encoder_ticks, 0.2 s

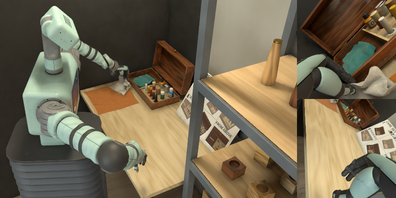R joints 89 70 -119 131 33 -22 60, 340 -154 142, 0 0 -100, 45 89 0, 30, tips 12 18 105, 18 61 105, 3 61 105. L joints -31 78 -6 86 10 -13 89, 287 668 65, 17 10 -98, -86 -47 -20, 0, tips 9 -31 105, 18 -41 105, 1 -43 106. Torso joints 300. Base. Camera 313 -1149 1218, 5 81 -59, 100 -6 0
3059,2848,689,3534,2422,1793,2728,30,12,18,105,18,61,105,3,61,105,1691,2935,1982,3026,2166,1904,3062,0,9,-31,105,18,-41,105,1,-43,106,300,0,0,2048

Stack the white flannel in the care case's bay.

3059,2849,689,3535,2422,1792,2728,30,12,18,105,18,61,105,3,61,105,1711,2938,1972,3004,2157,1935,3047,0,17,-62,90,15,-22,95,4,-33,100,300,0,0,2048
